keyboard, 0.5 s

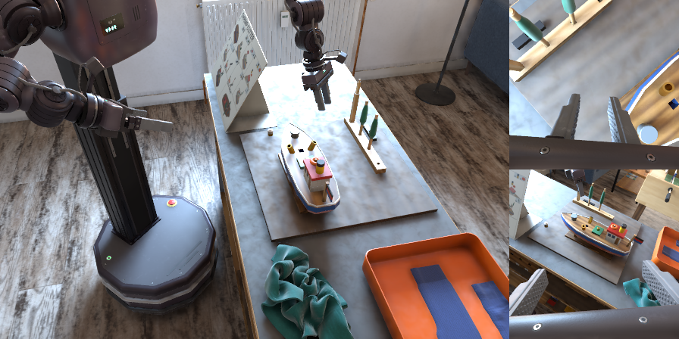R -223 543 716, 73 52 44, 63 -28 -72, 110. L 211 759 1082, 29 94 -19, -54 0 -84, 32. Base. Camera 945, -1 69 72, 100 1 0

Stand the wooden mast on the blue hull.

L> d35 f19 w38 k3 q18 l7
